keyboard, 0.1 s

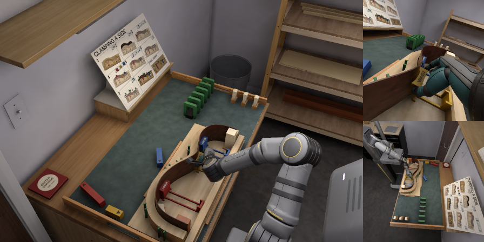R 79 1022 841, -39 86 34, 45 -15 88, 30, tips 13 11 105, 13 69 106, 5 38 53. Base. Camera 1105, 0 69 72, 100 -1 0

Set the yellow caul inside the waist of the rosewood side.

> s1 x15
